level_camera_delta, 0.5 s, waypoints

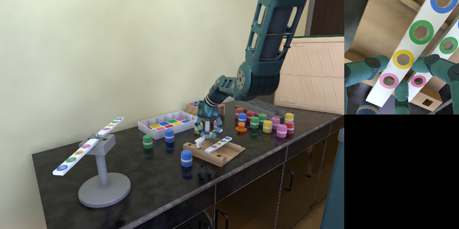R 142 404 883, 0 100 0, 72 0 -69, 31, tips 0 -27 152, 19 11 151, -19 11 151. Base. Camera 475, -1 32 95, 100 4 0

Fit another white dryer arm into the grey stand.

R455444472500433499485t500510496i497494498m503494498 B500500500
